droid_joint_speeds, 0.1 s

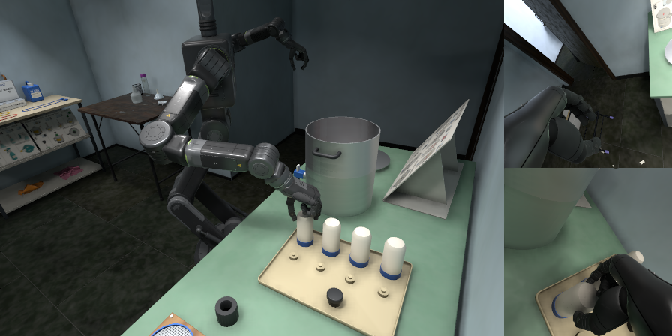R joints 133 130 -135 102 74 -51 -19, 260 -578 99, 0 0 -100, 100 -5 0, 28, tips 15 18 125, 15 78 126, 6 43 74, -10 40 66, -21 39 60. L joints 67 83 -51 130 72 -78 47, 382 330 340, 0 0 -100, -100 0 0, 26, tips 15 -26 124, 24 -67 125, 6 -67 125, -10 -41 66, -21 -39 60. Torso joints 367. Base. Camera 144 -1261 641, -3 88 -48, 100 -2 -8

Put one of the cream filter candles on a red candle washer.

[-0.05, -0.01, 0.10, 0.06, 0.02, -0.06, 0.03, 0.88, 0.005, 0.077, -0.019, 0.010, -0.076, -0.016, 0.000, 0.000, -0.015, 0.000, 0.000, -0.015, -0.002, 0.000, -0.015, 0.00, 0.00, 0.00, 0.00, 0.00, 0.00, 0.00, 0.73, 0.000, 0.000, 0.000, 0.000, 0.000, 0.000, 0.000, 0.000, 0.000, 0.000, 0.000, 0.000, 0.000, 0.000, 0.000, 0.000, 0.000, 0.000, 0.00]
